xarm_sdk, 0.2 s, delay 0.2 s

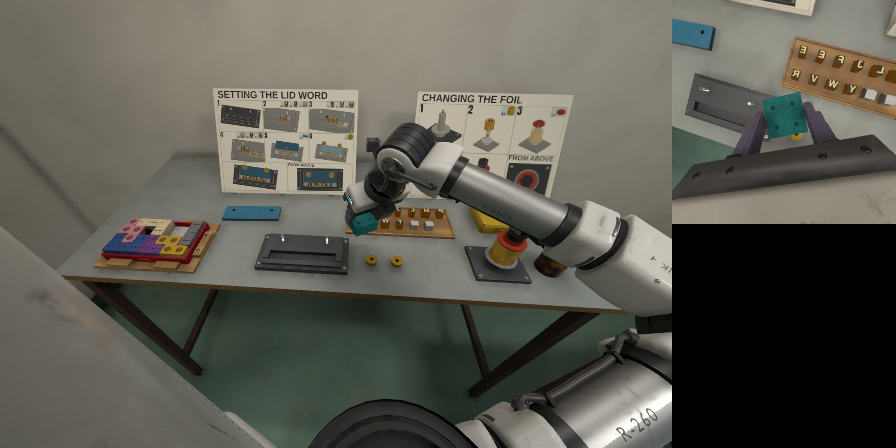R 641 204 124, 27 36 -89, 81 -58 1, 53. Base. Camera 241 41 509, 62 36 -70, 50 -87 0
arm.set_servo_cartesian([641.5, 203.9, 124.0, 179.3, -27.0, 54.7])
arm.set_gripper_position(412)
base.move(0.0, 0.0, 0.0)

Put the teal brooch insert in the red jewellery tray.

arm.set_servo_cartesian([599.1, 296.9, 125.3, 179.5, -26.9, 68.2])
arm.set_gripper_position(383)
base.move(0.1, -0.1, 0.0)
